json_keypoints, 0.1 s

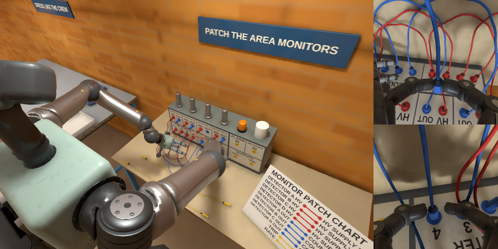R 745 -77 61, 54 13 -83, -5 99 13, 21, tips 0 -20 129, 23 103 129, 0 19 130, -23 106 126. L 607 148 152, 57 -4 -82, -1 100 -5, 9, tips 0 17 130, 23 -88 141, 0 -9 131, -23 -77 145. Base. Camera 35 -467 1071, 56 48 -68, 59 -80 -9
{"right": {"points": [679.5, -92.7, 160.5, 745.6, -97.0, 58.3, 743.6, -56.1, 63.6], "thumb": [0.0, -20.3, 128.7], "index": [23.0, 103.2, 128.5], "middle": [0.0, 18.7, 130.3], "ring": [-23.0, 106.2, 125.5]}, "left": {"points": [538.4, 152.0, 250.2, 606.9, 161.9, 151.1, 607.1, 133.3, 152.5], "thumb": [0.0, 17.2, 129.8], "index": [23.0, -88.2, 140.6], "middle": [0.0, -9.1, 130.7], "ring": [-23.0, -77.2, 145.0]}, "base": [0.0, 0.0, 0.000]}

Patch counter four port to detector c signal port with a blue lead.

{"right": {"points": [679.6, -93.2, 160.9, 745.4, -93.6, 59.1, 743.7, -59.6, 63.7], "thumb": [0.0, -15.3, 128.7], "index": [23.0, 104.2, 127.5], "middle": [0.0, 13.7, 130.3], "ring": [-23.0, 103.2, 128.5]}, "left": {"points": [538.6, 151.9, 250.1, 607.1, 157.7, 151.2, 607.2, 137.4, 152.2], "thumb": [0.0, 7.1, 123.8], "index": [23.0, -88.1, 140.9], "middle": [0.0, 4.9, 122.6], "ring": [-23.0, -77.3, 144.9]}}
